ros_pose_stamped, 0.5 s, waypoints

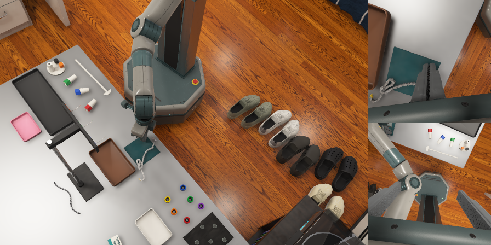R 438 71 546, 0 0 -100, 0 -100 0, 128. L 626 378 19, 4 0 -100, -96 -27 -4, 2. Camera 1014 757 1258, -40 -21 -89, -61 79 9
right_pose: {position: {x: 0.4375, y: 0.0709, z: 0.5456}, orientation: {x: 1.000, y: 0.000, z: -0.001, w: 0.001}}
right_gripper: {position: 0.1280}
left_pose: {position: {x: 0.6260, y: 0.3778, z: 0.0186}, orientation: {x: -0.797, y: 0.603, z: -0.018, w: 0.011}}
left_gripper: {position: 0.0025}

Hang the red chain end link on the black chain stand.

right_pose: {position: {x: 0.4363, y: 0.0717, z: 0.5456}, orientation: {x: 1.000, y: 0.000, z: -0.001, w: 0.001}}
left_pose: {position: {x: 0.6270, y: 0.3763, z: 0.0187}, orientation: {x: -0.805, y: 0.593, z: -0.018, w: 0.011}}
left_gripper: {position: 0.0062}
